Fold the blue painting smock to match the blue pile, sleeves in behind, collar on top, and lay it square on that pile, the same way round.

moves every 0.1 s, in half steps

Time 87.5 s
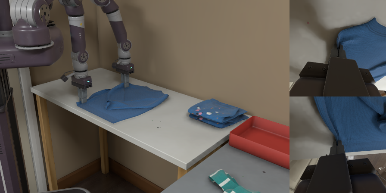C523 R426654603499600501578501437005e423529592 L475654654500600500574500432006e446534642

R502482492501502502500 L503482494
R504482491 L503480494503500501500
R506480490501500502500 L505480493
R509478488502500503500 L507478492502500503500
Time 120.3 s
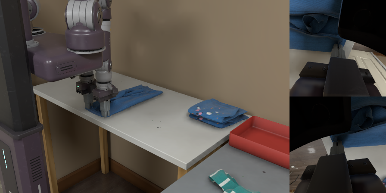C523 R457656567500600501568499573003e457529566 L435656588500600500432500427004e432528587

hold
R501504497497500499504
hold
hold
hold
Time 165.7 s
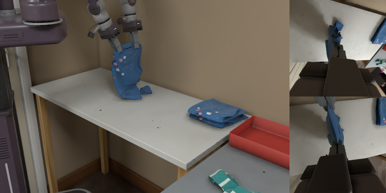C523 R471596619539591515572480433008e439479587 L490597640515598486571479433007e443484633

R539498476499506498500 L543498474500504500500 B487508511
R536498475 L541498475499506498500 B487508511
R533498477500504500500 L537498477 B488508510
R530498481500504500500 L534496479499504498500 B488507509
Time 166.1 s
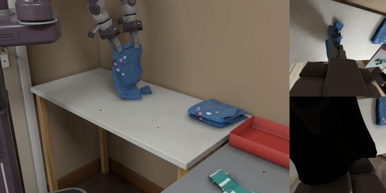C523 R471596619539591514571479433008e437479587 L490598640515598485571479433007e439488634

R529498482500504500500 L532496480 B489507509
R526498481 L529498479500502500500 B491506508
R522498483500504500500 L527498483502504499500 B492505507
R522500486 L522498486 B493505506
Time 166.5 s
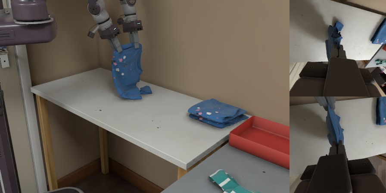C523 R471596620539591514571480433008e436479588 L490598640515598485571479433007e436491634

R516498488 L516498488 B494504505
R509498491 L511496491 B496503503
R505498493499502498500 L507498492 B497502502
L503498494500502500500
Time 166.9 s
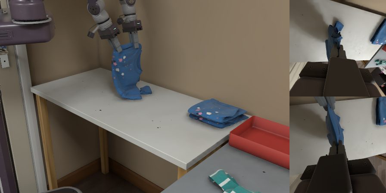C523 R470596620540591514571479433008e435479588 L489598640515598486571479433007e434492634

L501498497
hold
hold
hold
hold
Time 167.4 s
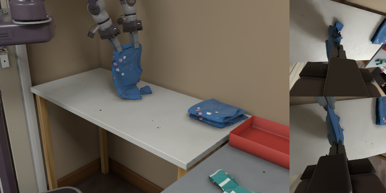C523 R470596620540591514571479433008e435479588 L490598640515598485571479433007e434492634

hold
hold
hold
R499496498e499502494 L499496498e497506499
Re497504490 Le495508498
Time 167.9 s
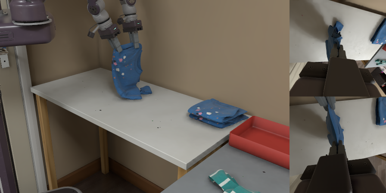C523 R471596620540591514571479433008e435479588 L490598640515598486571479433007e433492634

Re495506487 Le495510498
Re494508485 Le492510498
Re493510483 Le492514498
Re493510483 Le491514496
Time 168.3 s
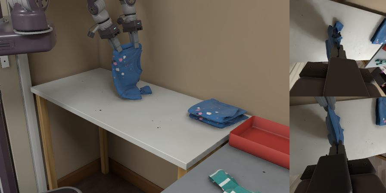C523 R470596620540591514571479433008e433481585 L490597640515598486571479433007e431494633

Re493510483 Le492516498
Re493512483 Le492516498
R498500497e493514483 Le492516498
Re494514485 Le492516498
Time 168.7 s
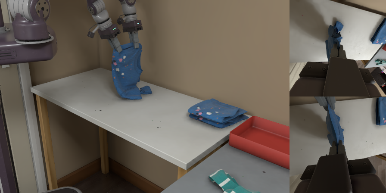C523 R470596620540591514571479433008e431483581 L490597640515598486571479433007e429497632

Re495510487 L498498497e495514498
R499500498e498508492 L499500498e497512499
Re500506496 L499500498e500508500
hold
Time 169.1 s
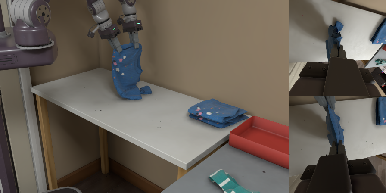C523 R471596620540591514571479433008e430485579 L490598640515598485571479433007e428499632

hold
hold
R498500497
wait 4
R494502501 L493502504
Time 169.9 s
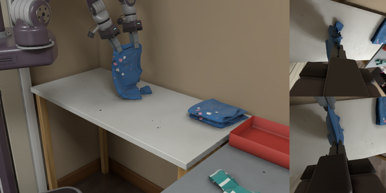C523 R470596620540591513571479433008e430485579 L490598640515598485571479433007e428499632

R488508507 L488506507
R482512513 L484510512
R479514516 L479514516
R476518518 L477518520
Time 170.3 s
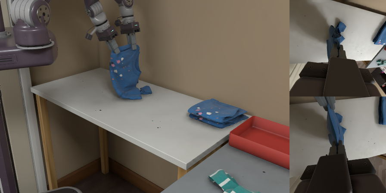C523 R467599623540591513571479433008e429487582 L486601644515598485571479433007e427499634

R474522519 L473522522
R472524523502500499500 L472524523
R468526525 L468526525
R467528528 L467528528
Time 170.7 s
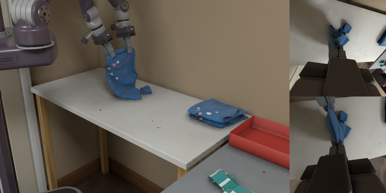C523 R462604628540591514571479433008e426492587 L481606649515598485571479433007e426501638

R467532528 L466530528
R466534528 L466534528500498500500
R466534528499500498500 L466536528499498498500
R466536528498498497500 L464538529498500497500
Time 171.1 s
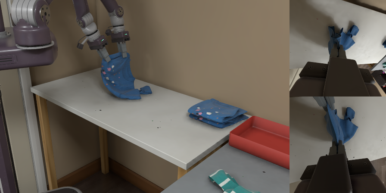C523 R454612635540591513571478433008e421500594 L473614656516598485571478433007e424505643

R466538528498498497500 L466536528498500497500
R466538528498500497500 L466538528498500497500
R466540528498500497500 L466540528498500497500
R467540528498500497500 L467540528498500497500
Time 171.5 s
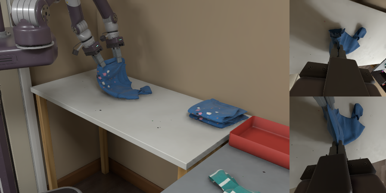C523 R446623643543590511570474434008e415510600 L465624664518597482571475434007e421510650

R469540527498500497500 L468540525498500497500
R469540527498498497500 L470540524498500497500
R470540524498498497500 L470540524498500497500
R472538523498500497500 L472538523498500497500
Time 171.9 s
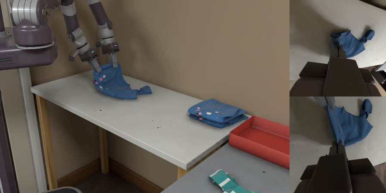C523 R440632649546589509569471434008e410522604 L458633670521596480570471434007e419518656

R473538522498500497500 L473538522498500497500
R475536521 L477536520498500497500
R478534517499500498500 L478534517498500497500
R481530515498500497500 L478530514498500497500
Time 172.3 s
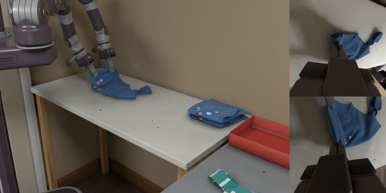C523 R435639653547588507569469434008e406534606 L454641674523595479569469435007e416526661

R483528514 L482526513498500497500
R484524512499498498500 L485524513
R484522509 L487520510499500498500
R490516506499500498500 L491516508
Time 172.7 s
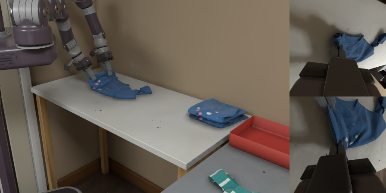C523 R431646656548587506569466435008e403543606 L450647677524594477568466435007e413532664

R493512504 L491512505499498498500
R497506502
R497500499
hold
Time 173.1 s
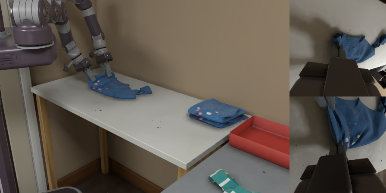C523 R431647657549587506568466435008e402547605 L450649678525594477569466436007e412534665

L499498498
hold
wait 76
R497500499 L496498500
R495500503504500503500 L494498501504500503500
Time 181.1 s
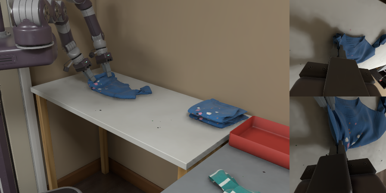C523 R430647657549587506568466435008e402547605 L449649678525594477569466436007e412534666

R491500505505500504500 L491500505505500504500
R490500506505500504500 L491500508505500504500
R488500507506500506500 L489500509506502506500
R487500510506500506500 L488500507506500506500
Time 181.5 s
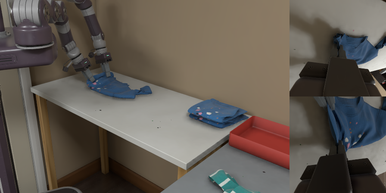C523 R428648659546589509569471434008e402547605 L447649680521596480570471434007e413533666

R490500506505500504500 L490500506505500504500
R492500502504500503500 L491500505504500503500
hold
R499498498501500502500
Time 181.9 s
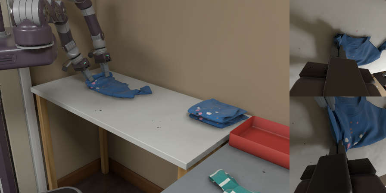C523 R427648661544589511570474434008e402547605 L446650682519597482570474434007e412533666

R499498498
hold
R499498498500500500520 L499498498500500500519
hold
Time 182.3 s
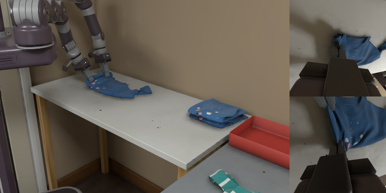C523 R427648661543590511570474434014e402547605 L446650682519597482570474434009e413533666

hold
hold
R500498496
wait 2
R496494500 L496494500501500502500
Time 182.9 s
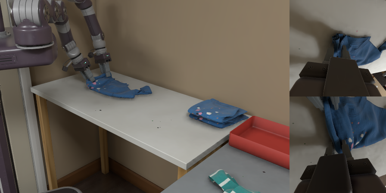C523 R427648661543590511570474434028e402547605 L446650682519597482570474434026e413533666

R491490505503500501500 L491490505502500503500
R487486510504500503500 L487486510504500503500
R484484512505500504500 L484482512504500503500
R485478511506500506500 L484478509505500504500
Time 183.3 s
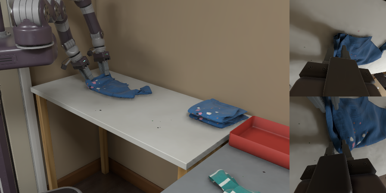C523 R425646663541590513571477433028e401545606 L443647684517597484571477433026e412530667

R488474507506500506500 L487474510507500508500
R490470506507500508500 L491470508508500509500
R490466506507500508500 L491466505508500509500
R493462504508500509500 L493462504508500509500
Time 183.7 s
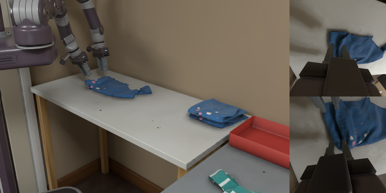C523 R422640665537591517572484432028e402538606 L441641686511599489572484433026e412523666

R494462501509500509500 L492462502508500509500
R498464497508500507500 L497464499508500507500
R502464495507500508500 L502466495508500507500
R506466490507500508500 L507468492507500508500
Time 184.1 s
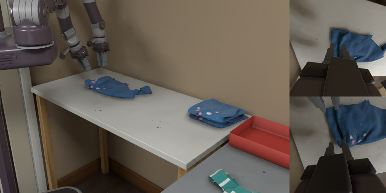C523 R422632666531592523573493432028e403527605 L441634686506600495573493432026e413516663

R509470488506500506500 L509470488504500507500
R511474487505500504500 L509474488504500507500
R511478487503500505500 L509476488505500504500
R508482486502500503500 L508482489504500503500
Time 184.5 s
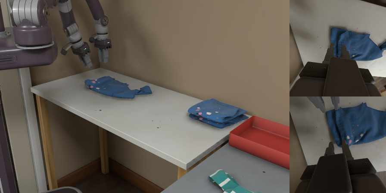C523 R424627663527593527573499432028e406520603 L443628684501600499573498432026e415511659

R506486490502500503500 L506486490502500503500
hold
R500498496 L501496497
hold
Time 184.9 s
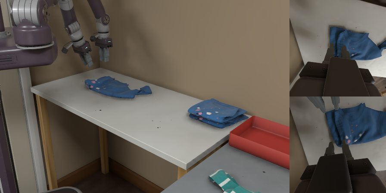C523 R425625662525593527573500432028e408517603 L444626683500600500573500432026e416510658

hold
R509498488502500499500
R523498476
R532498466501500497500
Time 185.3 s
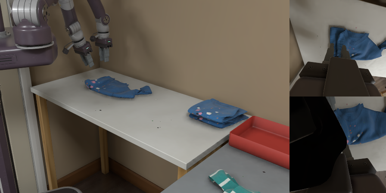C523 R428625660526593528573500432028e409516602 L444627683500600500573500432026e416510658

R536498462501500497500
R543498458
R546500451502502499500
R550500447503502498500
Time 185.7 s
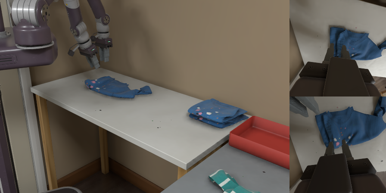C523 R437625652527592529573500431028e415512600 L444627683500600500573500432026e416510658

R554500445503500496500
R559500442
R559500442501500497500
R558500440503500496500
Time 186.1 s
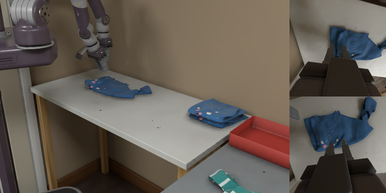C523 R450625640528591530573500431028e424511592 L444627683500600500573500432026e416510658

R557502438
R555502439501500497500
R555502442501500497500
R552502446
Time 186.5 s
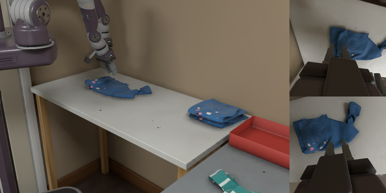C523 R463626628530590532573500432028e431512581 L444627683500600500573500432026e416510658

R548500450502500499500
R544500455
R539500460501502497500
R532500466
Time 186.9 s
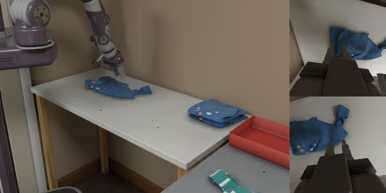C523 R473626618531589533573500431028e435514571 L444627683500600500573500432026e416510658

R524500473501500497500
R514500483
hold
hold
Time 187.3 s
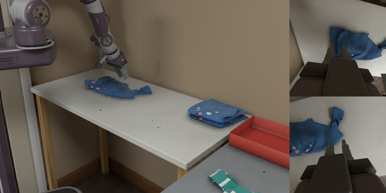C523 R476626615532589533573500432028e436515568 L444627683500600500573500432026e416510658

hold
R499498498500498500500
R505498504494482501500
R514500508486458503500
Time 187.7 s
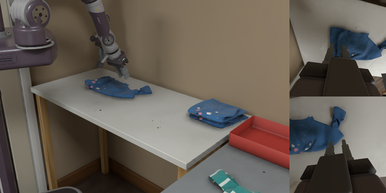C523 R477626616528590533579498439028e437515568 L444626683500600500573500432026e416510658

R526502506475432505500e542510506
R540502489468412504500e560508512 Le500500500
R553502463462404505500e568510510 Le499502498
R562500438459408505500e564514503 Le498502497
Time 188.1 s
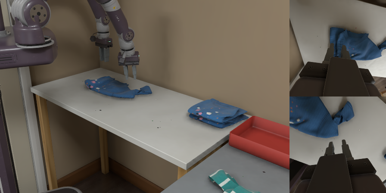C523 R487627612506598519600493502028e449517570 L444627683500600500573500432026e416510658

R563496424461422504500e556516498 Le498502497
R550492430468442504500e541516495
R529494454481466504500e521512497
R510496481491488500500e510504501 Le500502500
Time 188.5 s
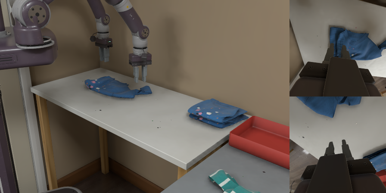C523 R496627599499600501592500539028e458520569 L444626683500600500573500432026e415511657

R500498496497498499500
hold
R497498499
L501498497
L503498496 B500500501
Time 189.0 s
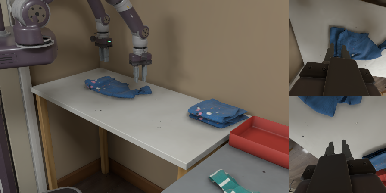C523 R496627600500600500592500539028e458519569 L444627683500600500573500432026e415511657

R499498498 L506498494502502499500 B500500503
L508498493 B499500505
L511498491500504500500 B499500507
L515496489 B499500509
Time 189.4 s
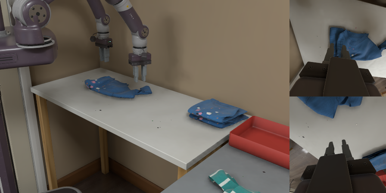C523 R496627601500600500592500540028e457519570 L444627683500600500573500431026e415511657

L518498487500504500500 B499499511
L522498486500506500500 B499499513
L525498484500506500500 B499500515
L528498484500506500500 B499500516
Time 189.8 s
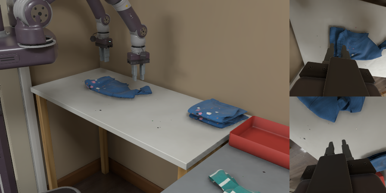C523 R494627606500600500590500544028e457519573 L444627683500600500573500431026e414512656

L528498484500508500500 B499499517
L532498480500508500500 B499499519
L534496479502508499500 B498499521
L537496479501508497500 B498499521
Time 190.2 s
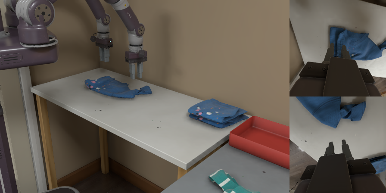C523 R491627612500600500587500549028e456519578 L444627683499600500573501431026e412513655

L538498478499508498500 B498499522
L538498478500510500500 B498500523
L540498478500510500500 B498500523
L540498478500508500500 B498499523
